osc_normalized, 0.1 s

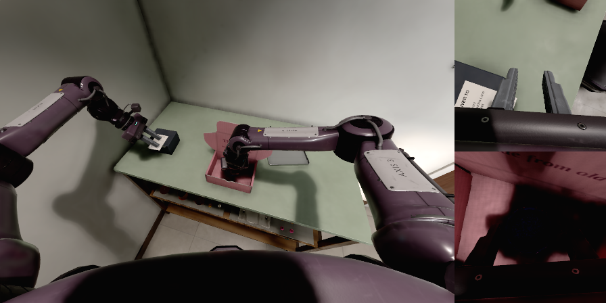R 508 -41 39, 34 1 -94, 4 -100 0, 70. L 580 289 162, 0 -58 -82, -100 0 0, 30. Base. Head -2 52. Camera 132 -1 655, 61 -2 -79, -3 -100 0

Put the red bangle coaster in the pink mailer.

[-0.012, 0.001, 0.099, 0.000, 0.000, 0.000, -0.28, 0.000, 0.000, 0.000, 0.000, 0.000, 0.000, 0.46, 0.000, 0.000, 0.000, 0.000, 0.000]
